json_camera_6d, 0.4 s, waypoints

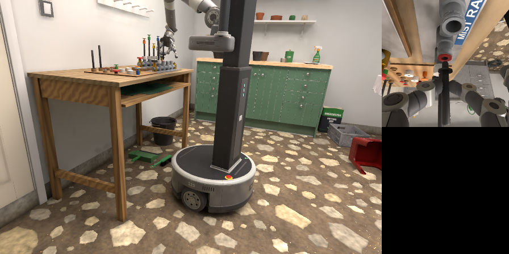R -204 -553 1691, -17 87 -47, 97 7 -22, 5, tips 0 -15 175, 30 95 176, 0 13 176, -30 95 176. Base. Camera 999, 5 -95 -32
{"arm": {"position": [-0.204, -0.553, 1.691], "rotation": [0.162, 0.494, 0.854, 0.972, 0.070, -0.225], "gripper": 0.005, "thumb": [0.000, -0.015, 0.175], "index": [0.030, 0.095, 0.176], "middle": [0.000, 0.013, 0.176], "ring": [-0.030, 0.095, 0.176]}, "base": [0.000, 0.000, 0.000]}

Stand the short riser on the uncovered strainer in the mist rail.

{"arm": {"position": [-0.205, -0.538, 1.696], "rotation": [0.167, 0.488, 0.857, 0.972, 0.066, -0.227], "gripper": 0.000, "thumb": [0.000, 0.005, 0.165], "index": [0.030, 0.095, 0.176], "middle": [0.000, -0.018, 0.160], "ring": [-0.030, 0.094, 0.176]}, "base": [0.000, 0.000, 0.000]}
